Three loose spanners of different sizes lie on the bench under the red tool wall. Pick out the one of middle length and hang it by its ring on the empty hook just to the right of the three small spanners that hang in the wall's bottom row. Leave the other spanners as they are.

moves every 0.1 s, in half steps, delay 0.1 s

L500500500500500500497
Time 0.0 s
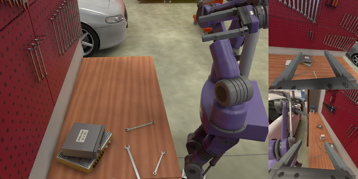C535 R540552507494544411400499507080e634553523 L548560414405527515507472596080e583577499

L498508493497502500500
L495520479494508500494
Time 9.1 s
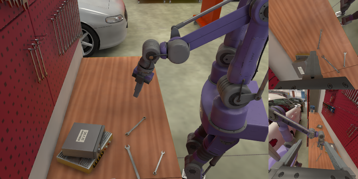C535 R541552507494544411400499507080e634553523 L500655456477596512588526459000e608553443

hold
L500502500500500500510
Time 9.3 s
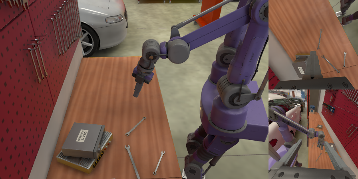C535 R540552507494544411400499507080e634553523 L500655455476596512587527459000e608553443

L500516503494502500500
L499536507487504499520
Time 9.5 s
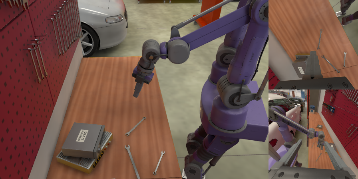C535 R541552507494544411400499507080e634553523 L500656456476597511587526459000e607553443

L499560510479508496500
L497580511473510496515
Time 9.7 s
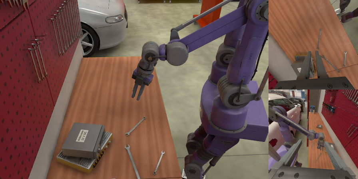C535 R541552507493544411400499507080e634553523 L500662457478597504586522454020e602553443

L496594513470510496500
L496602513469512495500
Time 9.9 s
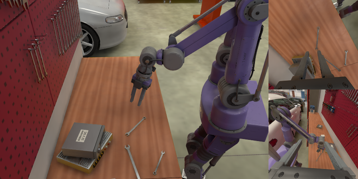C535 R541552507493544411400499507080e634553523 L500672458479598494585515449029e592553445

L497606511466512495500
L499602507469510495500
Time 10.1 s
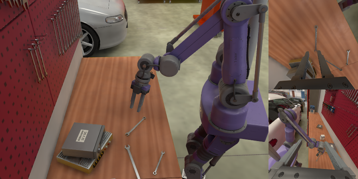C535 R541552507493544411400499507080e634553523 L499684459480597483582507444029e578557449

L500588506480506497500
L500570503491504497500
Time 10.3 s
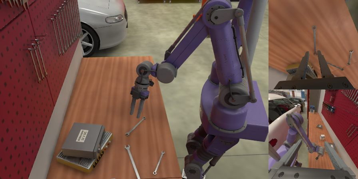C535 R540552507493544411400499507080e634553523 L499694460481595475581501441029e567561454

L501546501
L500526500
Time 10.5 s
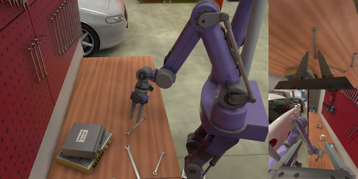C535 R540552507494544411400499507080e634553523 L499699460481595474580500441029e562565457

L500512500
hold
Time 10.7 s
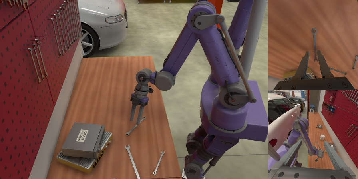C535 R540552507494544411400499507080e634553523 L499701460481595475580500441029e560566457

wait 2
L501502501
L504504499
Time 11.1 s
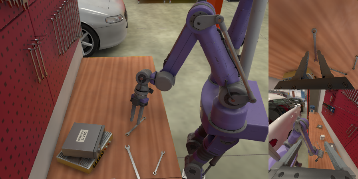C535 R541552507494544411400499507080e634553523 L499701460481595475580500441029e560566457

L506508497
L506510497
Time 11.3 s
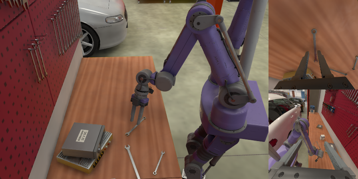C535 R540552507494544411400499507080e634553523 L500702460481595475580500441029e559566457

L507510498
L507508498499498501500
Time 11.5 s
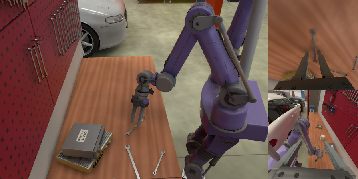C535 R540552507494544411400499507080e634553523 L500703459481595475580500441029e559567458

L507508498
L506510497
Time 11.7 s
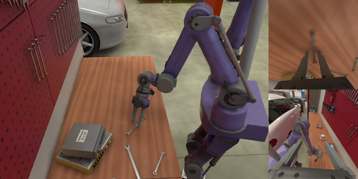C535 R540552507494544411400499507080e634553523 L501704459481595474581500441029e558567458

L504510499
L501510499
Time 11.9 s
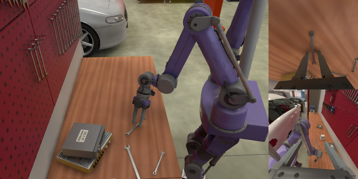C535 R541552507494544411400499507080e634553523 L502705459481595474581500441029e557568459

L500512500
L500512500
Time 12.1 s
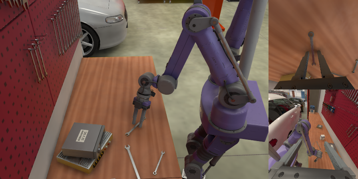C535 R540552507494544411400499507080e634553523 L502706459481595474581500441029e556568459

L500514500
L500500500
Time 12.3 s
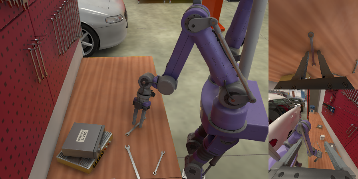C535 R541552507494544411400499507080e634553523 L502706459481594474581500441029e556569459

hold
hold
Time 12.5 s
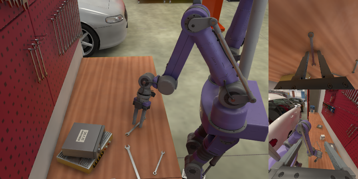C535 R540552507494544411400499507080e634553523 L502706459481595474581500441029e556568459

hold
hold
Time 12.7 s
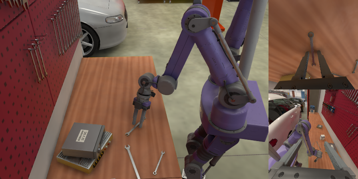C535 R541552507494544411400499507080e634553523 L502706459481595474581500441029e556568459

hold
L500500500500500500471
hold
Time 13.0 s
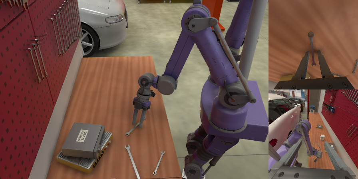C535 R540552507494544411400499507080e634553523 L502706459481595474581500441029e556568459

hold
hold
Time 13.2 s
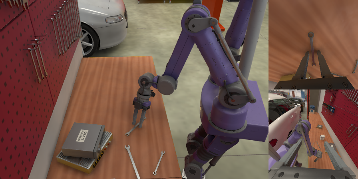C535 R541552507494544411400499507080e634553523 L502706459481595474581500441014e556568459

hold
hold
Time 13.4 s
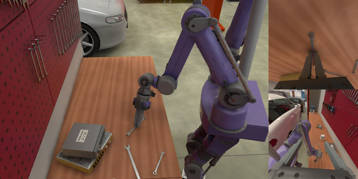C535 R540552507494544411400499507080e634553523 L502706459481595474581500441008e556568459

L500494500
L500484500503496500500
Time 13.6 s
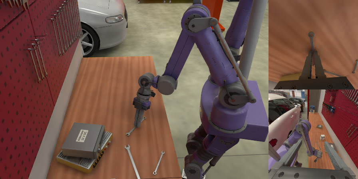C535 R540552507494544411400499507080e634553523 L502706459481595474581500441008e557568459

L500464500506488503500
L499442499510482504500
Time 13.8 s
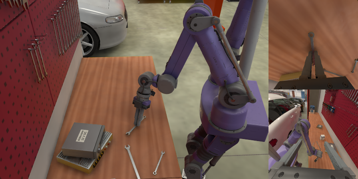C535 R540552507494544411400499507080e634553523 L502702459481595475583502445008e560566457

L497420500513476504500
L494404497514472505500
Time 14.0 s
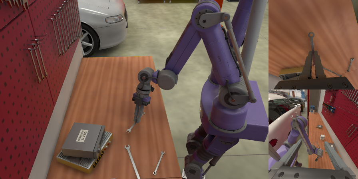C535 R540552507494544411400499507080e634553523 L501694459482596478588505452008e569561453

L491396494516468507500
L490394493517466508500
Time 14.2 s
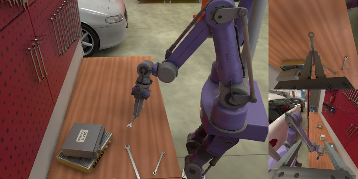C535 R541552507494544411400499507080e634553523 L501682458483597482593510463008e580556449

L486396492516466510500
L483398492516468510500
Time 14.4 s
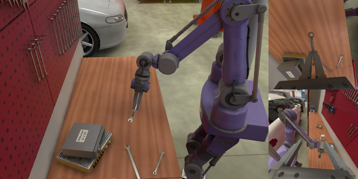C535 R541552507494544411400499507080e634553523 L499671458482597485596514476008e590554446

L479398490517468508500
L476398488517466508500
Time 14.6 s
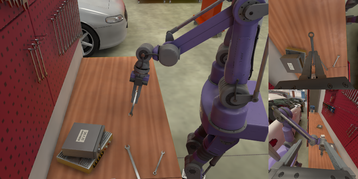C535 R541552507494544411400499507080e634553523 L497660457481597489598518489008e598553444

L474402486517466508500
L473404485516468507500
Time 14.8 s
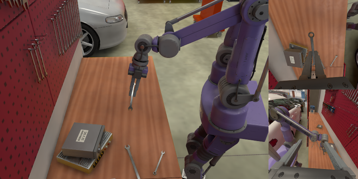C535 R541552507494544411400499507080e634553523 L495649455479598493598521502008e603553443

L469406483516468507500
L466408483517468508500
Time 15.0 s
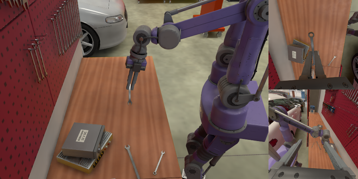C535 R541552507494544411400499507080e634553523 L492639453478597496596523515008e605553443

L463412484517466508500
L463416484516466507500
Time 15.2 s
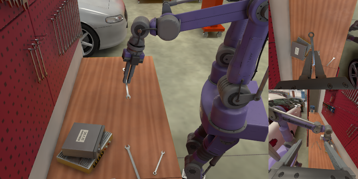C535 R541552507494544411400499507080e634553523 L488629452475597500593524529008e606553443

L460420484516468507500
L457422484517468508500
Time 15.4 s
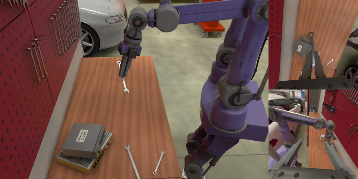C535 R541552507494544411400499507080e634553523 L484621450473596502588524541008e605553443

L456424482517466508500
L454428481517466508500
